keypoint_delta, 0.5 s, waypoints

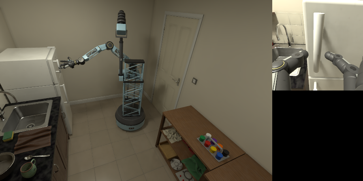R -962 741 1678, -91 21 -36, -37 1 93, 43, tips 0 -37 176, 30 121 160, 0 29 178, -30 125 157. Base. Camera 1261, 4 53 85, 100 -7 0

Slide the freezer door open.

R463509484493500519508500483t500511500i500503497m500491500r500501500 B500500500
